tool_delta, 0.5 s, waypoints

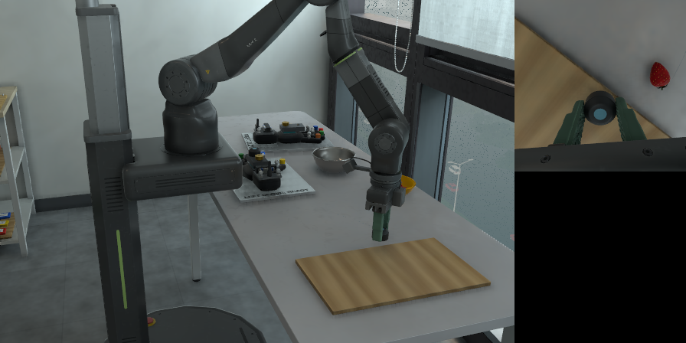R 281 582 1145, 0 100 0, 49 0 87, 36. Base. Camera 637, 0 35 94, 100 0 0

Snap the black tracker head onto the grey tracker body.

R605644461500500486464 B500500500
